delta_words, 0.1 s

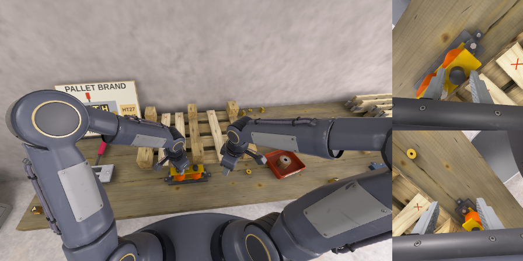R 133 555 285, 0 100 1, -53 0 -85, 60. L -82 635 314, 0 100 0, -69 0 72, 39. Base. Camera 1521, 0 76 65, 100 0 0

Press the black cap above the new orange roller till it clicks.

R right 0 L right 0 tipaway 0 close 1 B500500500
